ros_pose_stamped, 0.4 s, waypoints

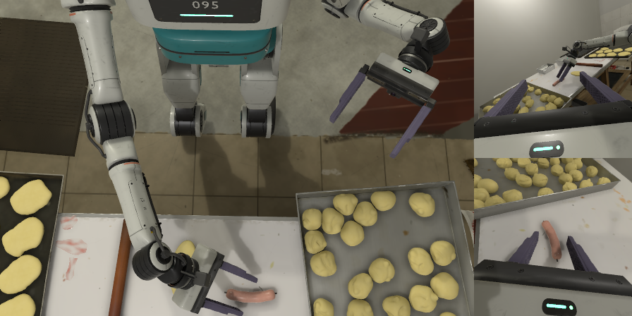R 683 83 836, 30 69 -65, 91 -41 -1, 69. L 344 322 1019, 81 -58 -7, -58 -80 -18, 128. Camera 575 64 1766, -23 0 -97, -2 100 0
right_pose: {position: {x: 0.6825, y: 0.0829, z: 0.8362}, orientation: {x: -0.764, y: -0.493, z: -0.347, w: 0.231}}
right_gripper: {position: 0.0690}
left_pose: {position: {x: 0.3444, y: 0.3216, z: 1.0195}, orientation: {x: 0.674, y: -0.284, z: 0.666, w: 0.146}}
left_gripper: {position: 0.1280}

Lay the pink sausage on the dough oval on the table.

right_pose: {position: {x: 0.6902, y: 0.0992, z: 0.8202}, orientation: {x: -0.763, y: -0.492, z: -0.350, w: 0.231}}
left_pose: {position: {x: 0.3442, y: 0.3215, z: 1.0196}, orientation: {x: 0.674, y: -0.284, z: 0.666, w: 0.146}}
